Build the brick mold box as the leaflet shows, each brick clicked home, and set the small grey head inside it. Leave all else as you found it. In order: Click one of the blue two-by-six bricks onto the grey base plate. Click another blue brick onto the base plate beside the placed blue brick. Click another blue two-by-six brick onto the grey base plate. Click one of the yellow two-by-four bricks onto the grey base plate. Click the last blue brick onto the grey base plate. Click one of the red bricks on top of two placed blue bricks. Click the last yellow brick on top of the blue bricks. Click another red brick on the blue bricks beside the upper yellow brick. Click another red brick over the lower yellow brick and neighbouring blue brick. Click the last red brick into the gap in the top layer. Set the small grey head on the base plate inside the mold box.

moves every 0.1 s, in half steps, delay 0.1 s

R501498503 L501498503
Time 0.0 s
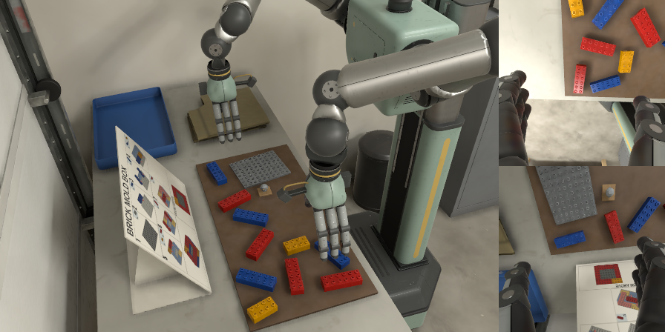C539 R473677514500600500524500403126t500425645i523574647m500574647r477574647e509590581 L528677413499600500476500597126t500576645i523426647m500426647r477426647e601585423

B499500497
B497500489
B493499477
B490499466
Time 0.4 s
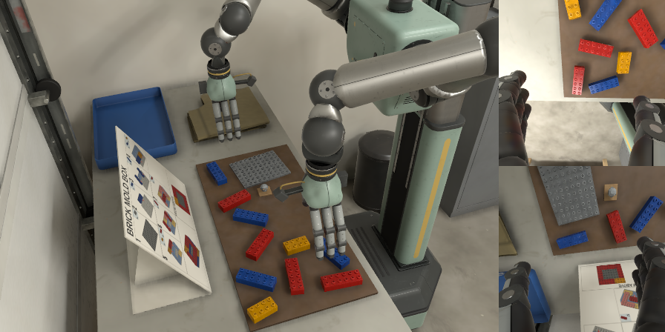C539 R473677518500600500521500402126t500425645i523574647m500574647r477574647e511590585 L524677416499600500479500598126t500576645i523426647m500426647r477426647e598585424

B487498455
B485498447
B482498438
B480499433
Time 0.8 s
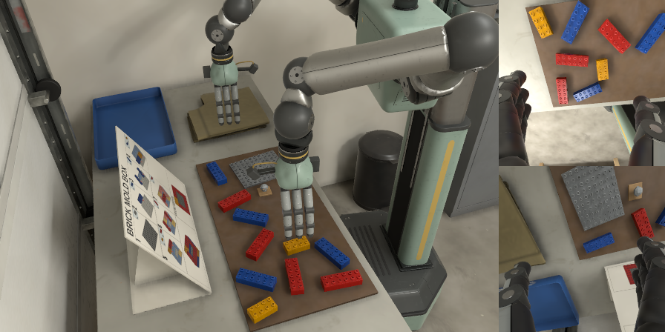C539 R476677542500600500505500400126t500425645i523574647m500574647r477574647e524590602 L510677433499600500495500600126t500576645i523426647m500426647r477426647e584585429

B478499427
B477499423
B477498420
B478498422
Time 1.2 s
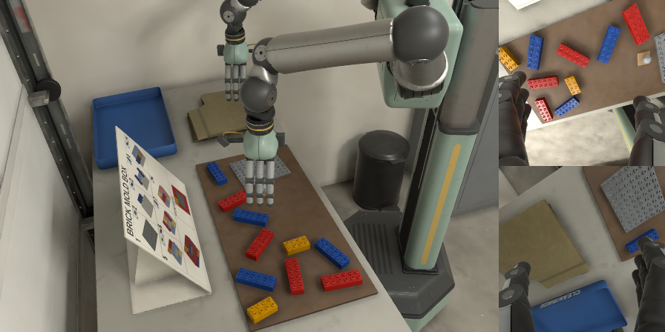C539 R488677579500600500479500402126t500425645i523574647m500574647r477574647e546590622 L494677465499600500520500598126t500576645i523426647m500426647r477426647e566585440

B478498422
B478499427
R504498499 B480499432
B482499438
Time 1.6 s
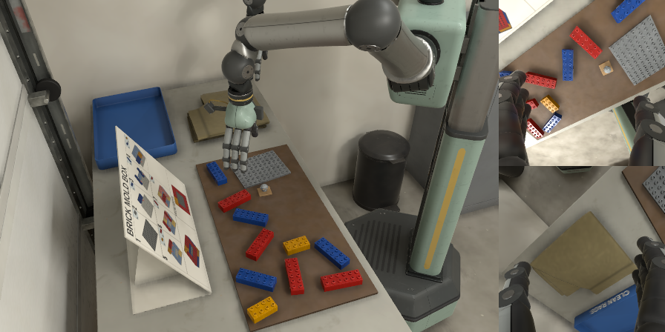C539 R503677604500600500461500408126t500425645i523574647m500574647r477574647e572590636 L486677491499600500539500592126t500576645i523426647m500426647r477426647e551585455

B485498448
B487498456
B490499466
B494500477
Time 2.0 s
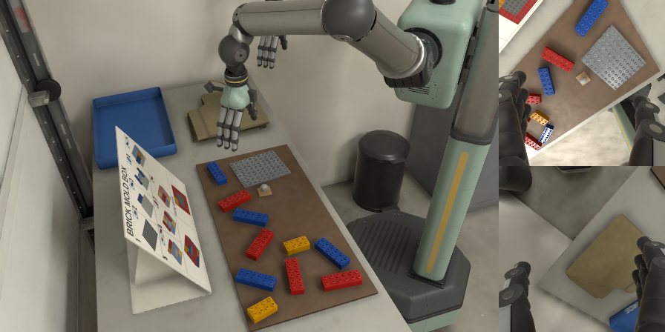C539 R516677620500600500449500414126t500425645i523574647m500574647r477574647e589590642 L484677510499600500551500586126t500576645i523426647m500426647r477426647e543585465

B497500489
hold
hold
hold
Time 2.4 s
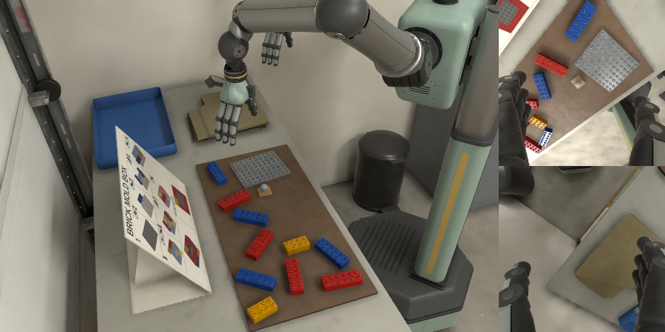C539 R518677621500600500447500415126t500425645i523574647m500574647r477574647e591590643 L484677512499600500553500585126t500576645i523426647m500426647r477426647e542585467

hold
L511502493500490500500t500497500i500503500m500503500r500503500
L519508479500478500500t500494500i500506500m500506500r500506500
L533516460500460500500t500491500i500509500m500509500r500509500
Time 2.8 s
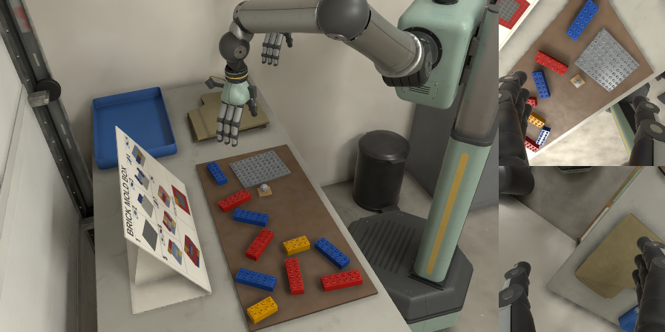C539 R518677622500600500447500415126t500425645i523574647m500574647r477574647e591590643 L486678510500600500546500589126t500573645i523429647m500429647r477429647e543586464

L544522447500442500500t500490500i500510500m500510500r500510500e531518453
L553528437498432499500t500490500i500510500m500510500r500510500e544510453
L556528434497426501500t500492500i500510500m500510500r500510500e550506455
L557528432497424501500t500494500i500511500m500511500r500511500e551516451
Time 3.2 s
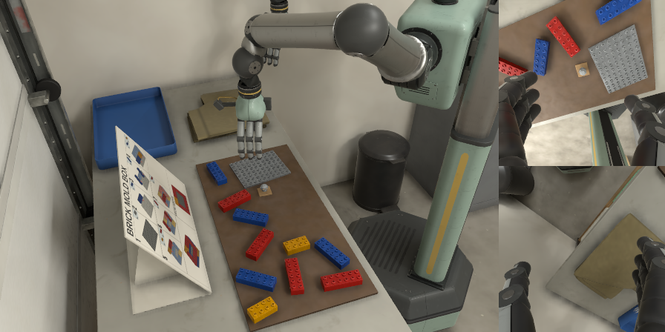C539 R518677621500600500447500415126t500425645i523574647m500574647r477574647e591590643 L496684497499600500499500600102t500562646i523442647m500442647r477442647e553590453

L557530432498426499500t500494500i500511500m500511500r500511500e549526450
L557530432498426499500t500494500i500511500m500511500r500511500e554524456
L558530430498424499500t500492500i500511500m500511500r500511500e559512464
L558530430498424499500t500492499i500511500m500511500r500512500
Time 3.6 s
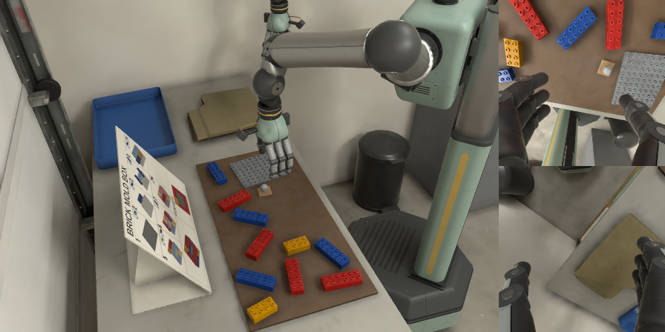C539 R518677621500600500447500415126t500425645i523574647m500574647r477574647e591590643 L507691482499600500445500584083t500555646i523455647m500455647r477455647e566594442

L560532429498424499500t500491499i500512500m500512500r500512500
L564532424498424499500t500490500i500505500m500505500r500505500e568506477
L564534422500426500500t500490500i500505500m500505500r500505500e572510479
L564534422500426500500t500490500i500503500m500503500e568508484
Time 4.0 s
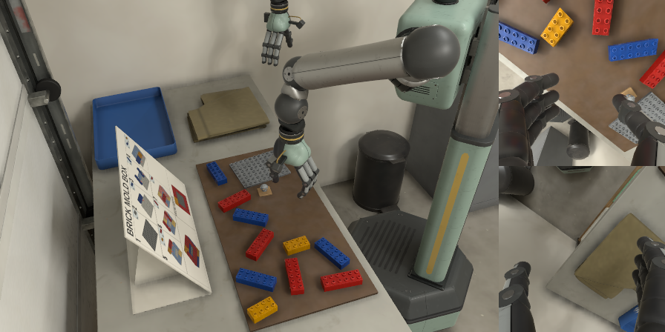C539 R518677621500600500447500415126t500425645i523574647m500574647r477574647e591590643 L520699465500600500409500541064t500545645i523464647m500464647r477464647e582595437

L565536420498424499500t500490500
L565534420498426499500t500497499i500503499m500503499r500503499
L564534422497426501500t500487497i500509498m500509498r500508498
L557534432497430501500t500498500i500501500m500501500r500501500
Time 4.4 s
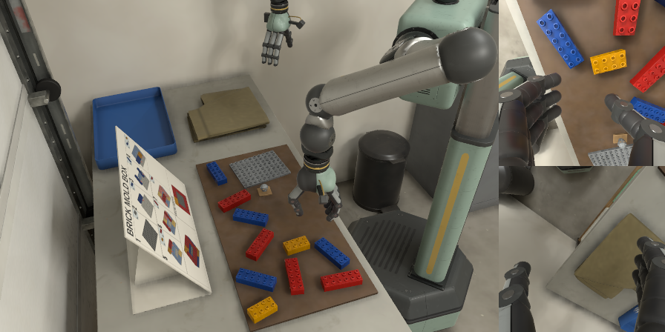C539 R518677621500600500447500415126t500425645i523574647m500574647r477574647e591590643 L533707448500600500401500485050t500537644i523469646m500469646r477469646e596596436

L546534447498438499500t500495500i500501500m500501500r500501500
L533536462498450499500t500502501i500496501m500496501r500496501
L520534475500460500500
L512532487500470500500
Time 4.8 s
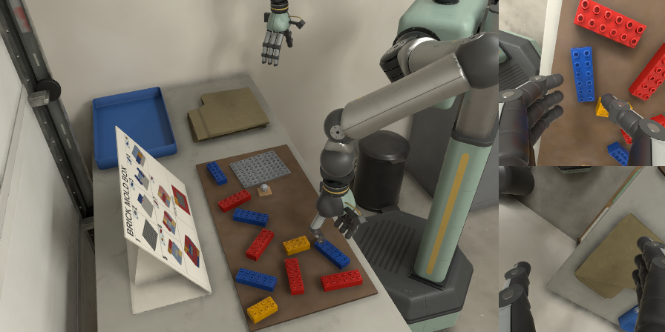C539 R518677621500600500447500415126t500425645i523574647m500574647r477574647e591590643 L540715439500600500415500448048t500534645i523468647m500468647r477468647e601599434

L508526496500478500500
L504514499500486500500
hold
hold
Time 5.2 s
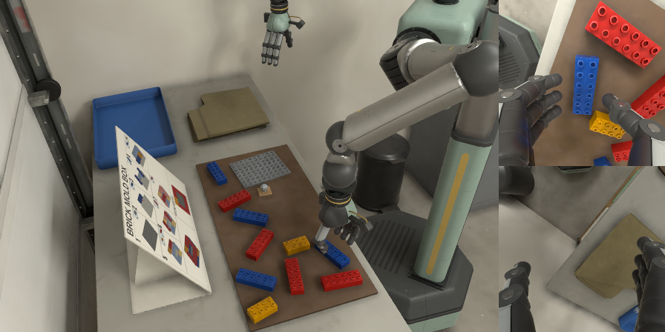C539 R518677621500600500447500415126t500425645i523574647m500574647r477574647e591590643 L541719438500600501421501439050t500535645i523467647m500467647r477467647e600601433

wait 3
L504498501
hold
L504496501
hold
hold
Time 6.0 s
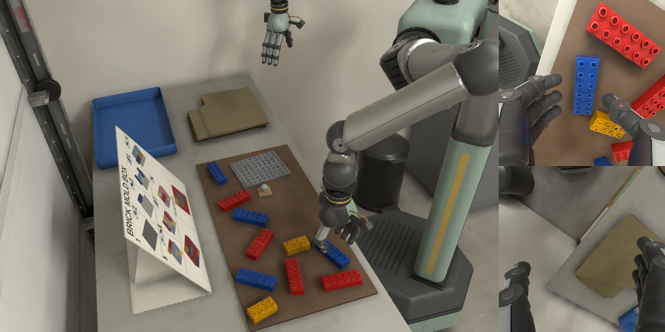C539 R518677621500600500447500415126t500425645i523574647m500574647r477574647e591590643 L541719438500600501421501439050t500535645i523467647m500467647r477467647e600601433

L497520501497500501500t500498500i500502500m500502500r500502500
L495540503t500495500i500505500m500505500r500505500
L497538501
L500526500t500495500i500505500m500505500r500505500
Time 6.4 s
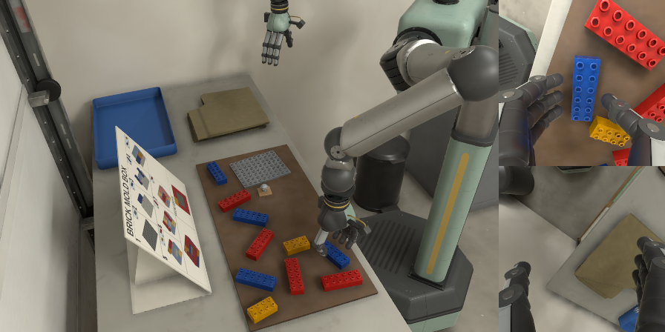C539 R518677621500600500447500415126t500425645i523574647m500574647r477574647e591590643 L540725438500600500421500439043t500532645i523471647m500471647r477471647e596604432

Lt500495500i500505500m500505500r500505500
Lt500495500i500505500m500505500r500505500
Lt500495500i500505500m500505500r500505500
L502498501t500495500i500505500m500505500r500505500
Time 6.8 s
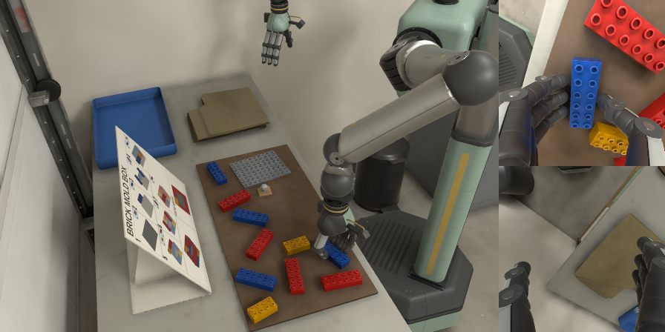C539 R518677621500600500447500415126t500425645i523574647m500574647r477574647e591590643 L540727438500600499421500439033t500527645i523476647m500476647r477476647e596605432

Lt500495500i500505500m500505500r500505500
Lt500500501i500505500m500505500r500505500
Lt500494498i500503499m500503499r500503499
L502496501t500480493i500509497m500509497r500509497
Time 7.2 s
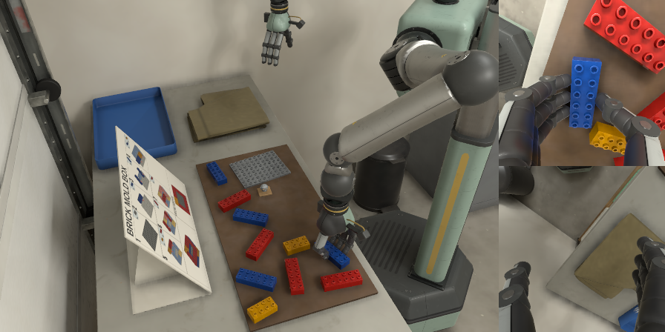C539 R518677621500600500447500415126t500425645i523574647m500574647r477574647e591590643 L540727438500600500421500439029t500526646i523480647m500479647r477479647e596605432

L502484501t500468484i500515494m500515494r500515494
L501468503500502500500t500466482i500517493m500517493r500517493
L495448517500510500500t500467483i500519493m500519493r500518493
L483438534500522500500r500519493
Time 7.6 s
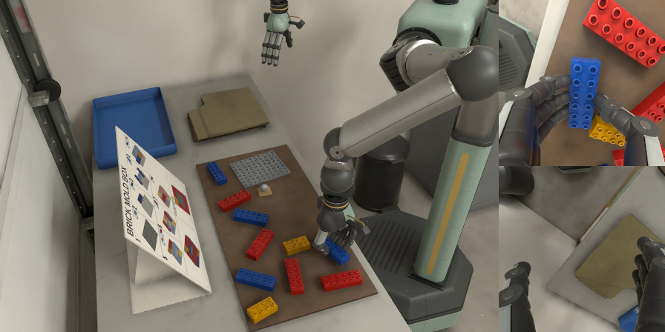C539 R518677621500600500447500415126t500425645i523574647m500574647r477574647e591590643 L539720440500600499419499441025t500522644i523479647m500479647r477479646e598601433

L465456564500544500500
L448484591503562499500t500468484
L440500603501570498500
L440502603500572500500
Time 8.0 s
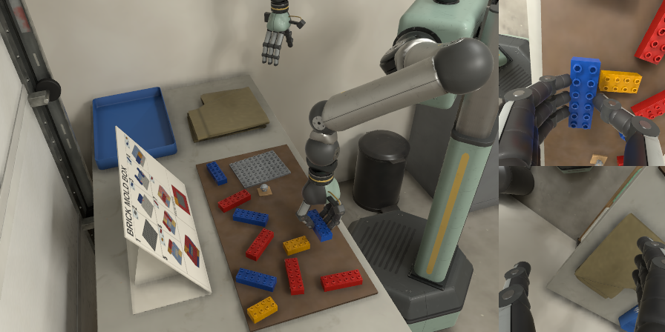C539 R518677621500600500447500415126t500425645i523574647m500574647r477574647e591590642 L529715457500600499402500479025t500522644i523480647m500479647r477479646e586601434

L444500604502572501500e406544500
L444500606502572501500e398558504
L444500606502570501500
L442500603500570500500e391564520
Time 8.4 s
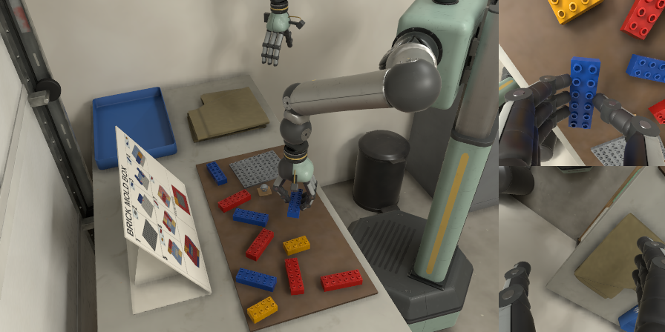C539 R518677621500600500447500415126t500425645i523574647m500574647r477574647e591590643 L516715480500600500405500533025t500522644i523480647m500479647r477479646e565612434

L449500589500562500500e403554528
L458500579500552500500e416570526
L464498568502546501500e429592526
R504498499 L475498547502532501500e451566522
